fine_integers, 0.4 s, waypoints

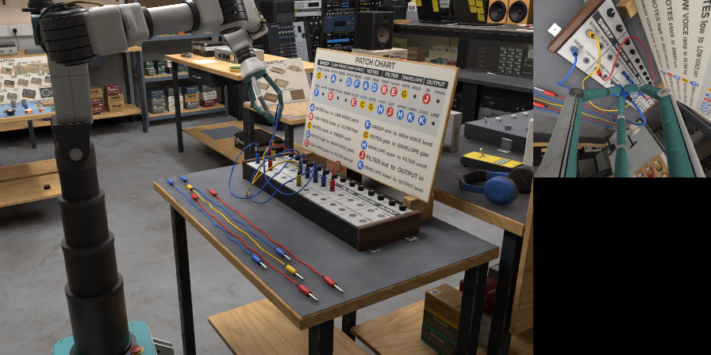R 604 61 222, 23 -47 -85, 40 -75 52, 9, tips 0 -9 198, 11 4 199, -12 5 199. Base. Camera -19 -1448 607, 34 88 -34, 93 -37 -2
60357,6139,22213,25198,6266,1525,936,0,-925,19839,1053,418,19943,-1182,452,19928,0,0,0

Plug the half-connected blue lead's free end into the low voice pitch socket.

63493,6021,14409,24054,6072,1897,0,0,-583,19733,77,52,19619,-191,172,19603,3,-3,0
